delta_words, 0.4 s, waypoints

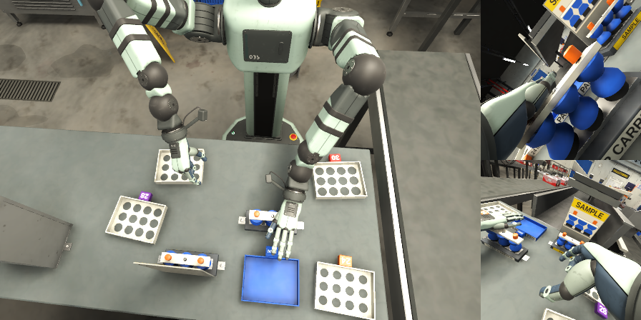R -142 717 315, 44 90 -4, -18 4 -98, 40, tips 13 3 104, 13 75 105, 5 37 62, -9 34 55. L 80 849 161, -12 88 -45, 23 47 85, 25, tips 46 -87 62, 22 -120 82, 3 -129 85, -15 -121 82. Base. Camera 1771, -4 90 43, 100 4 0

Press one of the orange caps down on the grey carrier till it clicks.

R up 1 away 2 tipaway 0 open 1t500500500i500500500m500500500r500500500 L down 22 away 2 tipaway 0 open 1t500500500i500500500m500500501r500500500 B500500500
